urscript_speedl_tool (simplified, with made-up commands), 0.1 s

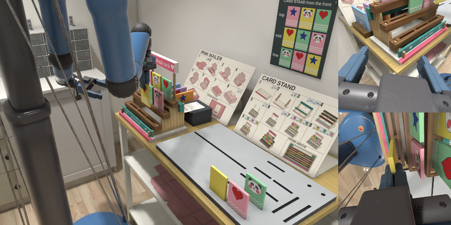R -108 436 1148, 1 100 3, 85 -3 53, 7. L -338 546 1364, 95 25 -17, -23 19 -96, 94. Base. Camera 666, 0 44 90, 100 1 0

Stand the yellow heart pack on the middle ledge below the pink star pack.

right: speedl(in_tool([0.234, -0.029, -0.019, 0.03, -0.03, 0.00]), a=5)
right: rq_move(243)
left: speedl(in_tool([0.000, 0.000, 0.000, 0.00, 0.00, 0.00]), a=5)
left: rq_move(0)
set_base([0.000, 0.000, 0.00])
